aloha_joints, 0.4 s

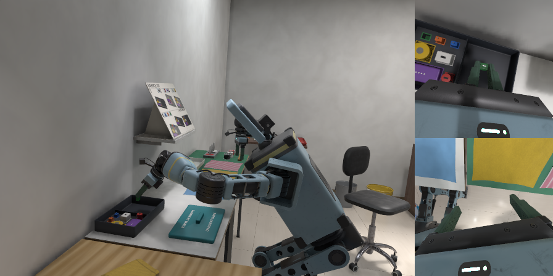R joints 146 83 -73 130 -64 114 -150, 343 -376 923, 0 1 -100, 38 -92 -1, 110. L joints 135 53 -89 98 66 -71 53, 679 313 854, 60 4 -80, 7 -100 0, 18. Torso joints 226. Base. Camera 76 1581 1352, 23 -96 -16, -97 -25 6
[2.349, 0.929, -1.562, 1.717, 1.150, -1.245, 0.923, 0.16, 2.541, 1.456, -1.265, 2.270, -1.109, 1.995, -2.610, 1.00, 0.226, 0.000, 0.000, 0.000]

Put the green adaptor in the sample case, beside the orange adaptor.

[2.296, 1.020, -1.510, 1.497, 1.255, -1.135, 0.587, 0.00, 2.534, 1.458, -1.271, 2.274, -1.116, 1.988, -2.614, 1.00, 0.229, 0.000, 0.000, 0.000]
